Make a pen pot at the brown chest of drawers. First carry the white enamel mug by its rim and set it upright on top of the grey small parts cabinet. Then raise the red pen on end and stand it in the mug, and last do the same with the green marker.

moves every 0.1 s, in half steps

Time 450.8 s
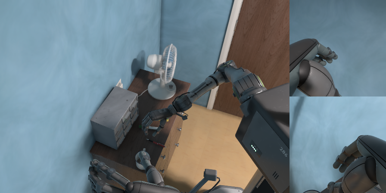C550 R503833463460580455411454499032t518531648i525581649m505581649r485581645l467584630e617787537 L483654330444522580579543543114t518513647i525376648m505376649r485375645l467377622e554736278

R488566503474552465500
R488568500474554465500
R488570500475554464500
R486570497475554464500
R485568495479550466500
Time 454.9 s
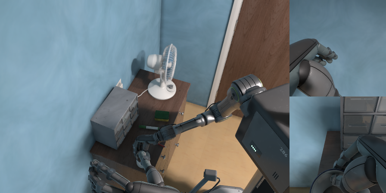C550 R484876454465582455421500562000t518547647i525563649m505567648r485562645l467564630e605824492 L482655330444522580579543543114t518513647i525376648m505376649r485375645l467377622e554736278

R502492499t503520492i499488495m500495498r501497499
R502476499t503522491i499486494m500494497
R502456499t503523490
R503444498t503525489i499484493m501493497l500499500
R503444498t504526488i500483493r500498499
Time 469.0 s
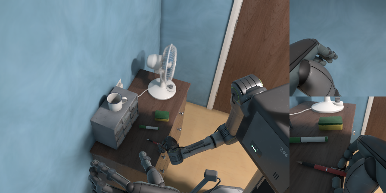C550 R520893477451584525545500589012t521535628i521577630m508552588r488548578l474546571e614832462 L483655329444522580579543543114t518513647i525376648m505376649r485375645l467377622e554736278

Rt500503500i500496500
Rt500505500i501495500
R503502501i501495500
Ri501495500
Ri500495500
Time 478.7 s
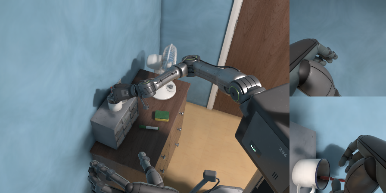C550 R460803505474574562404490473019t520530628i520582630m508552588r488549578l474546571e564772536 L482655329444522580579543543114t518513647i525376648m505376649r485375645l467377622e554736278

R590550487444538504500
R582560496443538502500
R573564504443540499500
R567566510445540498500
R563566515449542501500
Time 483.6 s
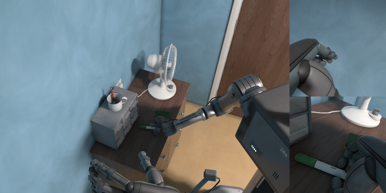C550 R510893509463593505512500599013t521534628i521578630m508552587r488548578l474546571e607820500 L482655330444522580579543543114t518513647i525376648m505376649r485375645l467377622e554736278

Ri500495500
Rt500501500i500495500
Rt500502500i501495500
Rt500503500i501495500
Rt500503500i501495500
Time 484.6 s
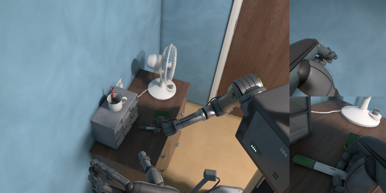C550 R510893509463593505513500599004t521539627i522568629m508552584r489548575l475547568e607820500 L482655330444522580579543543114t518513647i525376648m505376649r485375645l467377622e554736278

Rt500504499i500495499m500500496r500500497l501501497
Ri500496499m500500496r500500497
R502488499m500500496r500500497l500500497
R503474501m500500496r500501497l500500497
R501456502m500500497r499501497
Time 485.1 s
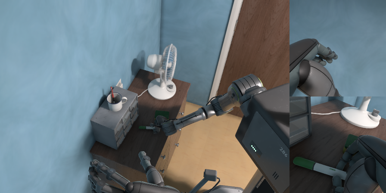C550 R510890509463593505513500599004t520538628i522568630m508552578r489548570l475548564e607820501 L482655329444522580579543543114t518513647i525376648m505376649r485375645l467377622e554736278

R502442499m500501497r499501497l500501498
R502448499r499501498
R502466499t501506498i501495498r500501498l500501498
Rt501507497i501494497m500500499r500502498
R502496499t501504498i501496498l500501499
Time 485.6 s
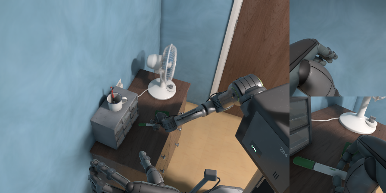C550 R510883509463593505513500599004t521538628i522568630m508553575r488550567l474549561e607817505 L483655330444522580579543543114t518513647i525376648m505376649r485375645l467377622e554736278

hold
hold
R502476499503494498500
R501450497507488496500
R495426496516476492500
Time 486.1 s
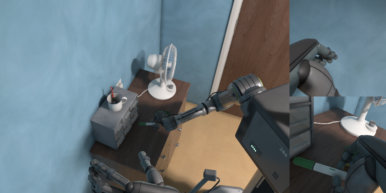C550 R510878509465593505508497600005t521538628i522568630m508553575r488551567l474550561e607816506 L482655330444522580579543543114t518513647i525376648m505376649r485375645l467377622e554736278

R489412493523464488500t500505498
R483402492530454484500i501495498
R480392494533450482500t501507497i501494497
R475384494537448480500t501508497i501493497
R470378497537446480500t501508496i501492496
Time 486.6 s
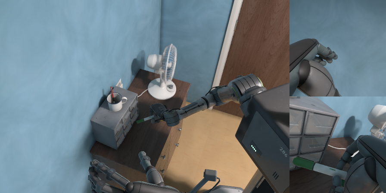C550 R506855508474595517471476593004t521539628i522568630m508553575r488551567l474550561e606812512 L482655329444522580579543543114t518513647i525376648m505376649r485375645l467377622e554736278

R463370497539446479500t501509496
R460366499539448479500
R454362498539450479500
R452362499541452479500
R449364501542452481500
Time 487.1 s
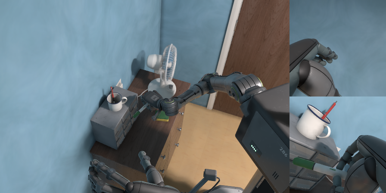C550 R496826509480591536434460564004t520539627i522568630m508553575r488551567l474550561e593799526 L482655330444522580579543543114t518513647i525376648m505376649r485375645l467377622e554736278

R447366502544454480500
R443372502547456481500
R439376500549458480500
R436386499551460480500
R433396501551460480500
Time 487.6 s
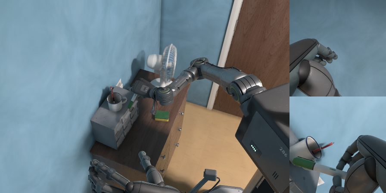C550 R482798511477576560412457521004t520539627i522568630m508553575r488551567l474550561e576780536 L482655330444522580579543543114t518513647i525376648m505376649r485375645l467377622e554736278

R430410505552462482500
R428422509553462484500
R428440513553464486500
R431454517551466488500
R439474519548470490500
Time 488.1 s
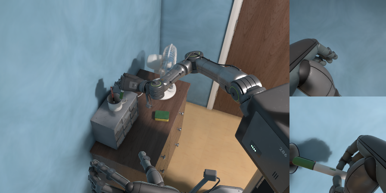C550 R466783514468554578407468484004t520539627i522568630m508553575r488551567l474550561e567769539 L482655330444522580579543543114t518513647i525376648m505376649r485375645l467377622e554736278

R448488518540472492500
R463510516530478496500
R477520512522484498500
R491522505
hold
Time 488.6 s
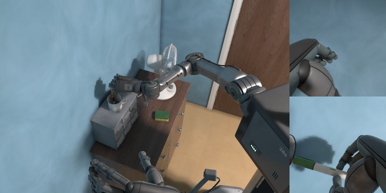C550 R457784518458537583409478464004t520539627i522568630m508553575r488551567l474550561e568772538 L482655330444522580579543543114t518513647i525376648m505376649r485375645l467377622e554736278

Rt501506497i501494497m500501499
Rt501504499i501497499
Rm500500501
hold
Rt501504498i500496498
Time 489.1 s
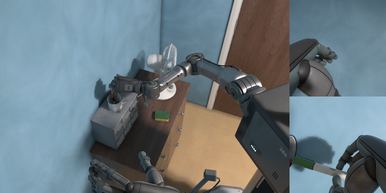C550 R457785517458537583409478464005t521538628i522568630m508553575r488551567l474550561e569772538 L482655329444522580579543543114t518513647i525376648m505376649r485375645l467377622e554736278

hold
hold
R504496500
hold
hold
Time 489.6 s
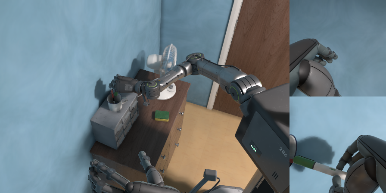C550 R457785518458537583409478464005t521538628i522568630m508553576r488551567l474550561e569772538 L482655330444522580579543543114t518513647i525376648m505376649r485375645l467377622e554736278

R503520498
R503544498502500499500
R504564500
R504568500504500500500
R504564500
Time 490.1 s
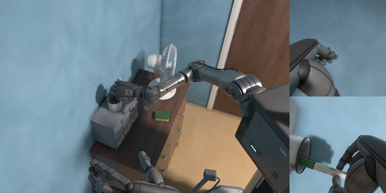C550 R457794518458536583409479464005t521538628i522568630m508553576r488551567l474550561e572782534 L482655330444522580579543543114t518513647i525376648m505376649r485375645l467377622e554736278

R505558497503500501500
R505548497503500501500
R505542497
R504532500
R504522500t500503499i500497499
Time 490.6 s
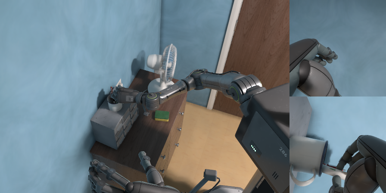C550 R457806518458535584409480463005t521538628i522568630m508553576r488551567l474550561e576792527 L482655329444522580579543543114t518513647i525376648m505376649r485375645l467377622e554736278

R503512498t500501500i500499500
R505504497t500499500i500501500
hold
Ri500501499
R503496498t500499500
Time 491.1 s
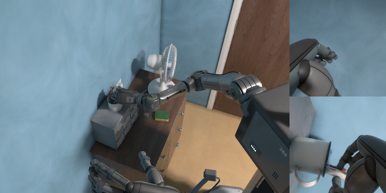C550 R457808517458535584409480463007t521537628i522570630m508553576r488551567l474550561e577794526 L482655330444522580579543543114t518513647i525376648m505376649r485375645l467377622e554736278

Rt500496500i499503500
Rt500492501i499509500m500499504r500499502l501498502
Rt499493501i499510500m500499507r500496504l500499503
Rt499498500m500500507r500498507l501498507
R503496498m499500507r500499505l500499505
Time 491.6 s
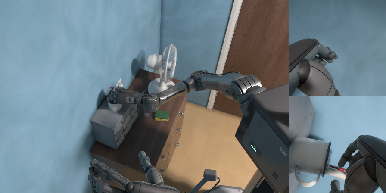C550 R457808517458535584409480463019t520530629i520580630m508553583r488548573l474548566e577794526 L482655330444522580579543543114t518513647i525376648m505376649r485375645l467377622e554736278

R511494487t500498499i500504499m499499506r500500503l500500504
R517490471t499494500i499506499m500499504r500500502l500500502
R526480451t498491504i498509502r500500502l501500502
R537470438t498490510i498509508r500500502
R559456436499498498500t497493509i499506508r500500503l501500501
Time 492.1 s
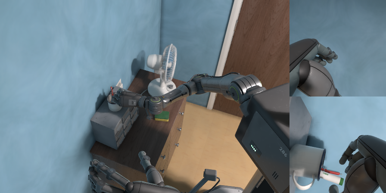C550 R461805510458535584409480463032t518521633i519590633m508552588r488548576l474548569e578798523 L482655330444522580579543543114t518513647i525376648m505376649r485375645l467377622e554736278

R580448444498496497500t499497505i499504506l500499501
R594448461495496496500t500499501l500499501
R595454479495496496500i500501501
R583464489
R566472493498498497500
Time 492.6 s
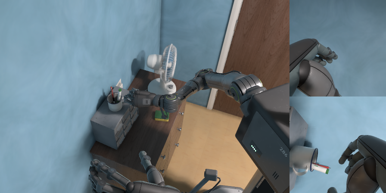C550 R481795501456538581410480460038t518517638i518594639m508552588r488548578l474547571e584794529 L483654330444522580579544543114t518513647i525376648m505376649r485375645l467377622e554736278

R539482495
R520490497
hold
hold
hold
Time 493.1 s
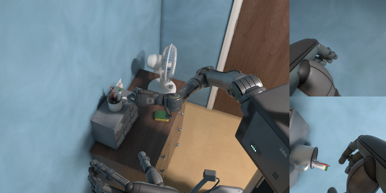C550 R484793501456539581410481460038t518517638i518594639m508552588r488548578l474547571e586791531 L482655329444522580579543543114t518513647i525376648m505376649r485375645l467377622e554736278

hold
hold
hold
hold
hold
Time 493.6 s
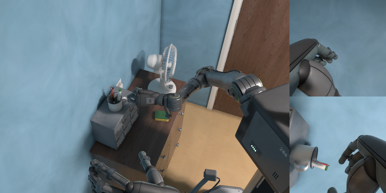C550 R484793501456539581410481460038t518517638i518594639m508552588r488548578l474547571e586791531 L482655330444522580579543543114t518513647i525376648m505376649r485375645l467377622e554736278

hold
hold
hold
hold
hold
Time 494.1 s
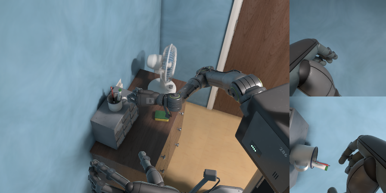C550 R484793501456539581410481460038t518517638i518594639m508552588r488548578l474547571e586791531 L482655330444522580579543543114t518513647i525376648m505376649r485375645l467377622e554736278

done
